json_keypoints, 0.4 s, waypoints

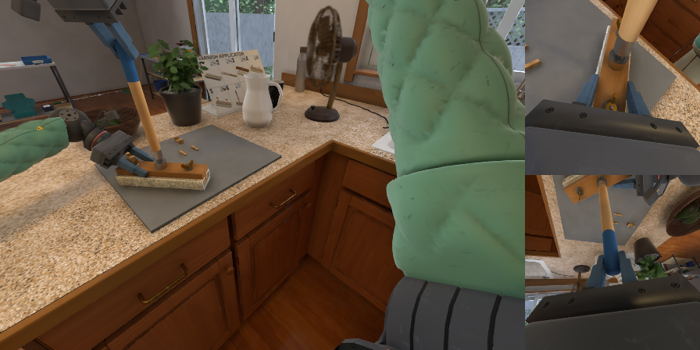R 732 -102 353, 37 -39 -85, 73 69 0, 23. L 765 -71 61, -50 -64 -58, -78 62 0, 48. Base. Camera 137 -49 408, 68 -46 -57, -55 -83 1
{"right": {"points": [688.1, -55.6, 454.2, 716.8, -116.7, 352.7, 748.2, -86.9, 352.9]}, "left": {"points": [825.8, 5.9, 129.6, 738.6, -50.2, 60.3, 791.8, -92.3, 60.7]}, "base": [0.0, 0.0, 0.000]}

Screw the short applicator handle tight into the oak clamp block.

{"right": {"points": [688.7, -54.2, 464.9, 725.1, -107.8, 363.4, 740.3, -93.4, 363.4]}, "left": {"points": [826.0, 5.2, 129.0, 742.6, -53.9, 59.8, 787.9, -89.6, 59.7]}, "base": [0.0, -0.1, 0.000]}
